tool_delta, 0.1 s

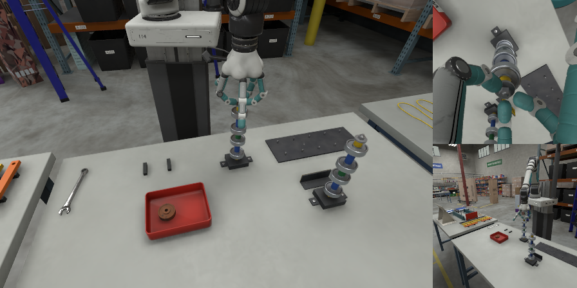R 62 335 543, 0 100 0, 97 0 25, 21, tips 0 -19 133, 111 -36 131, 11 15 133, -11 15 132, -112 -37 129. Base. Camera 575, -1 67 74, 100 1 0

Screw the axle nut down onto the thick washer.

R500500500500500448501t500499500i502499498m500500500r500500500l500500501
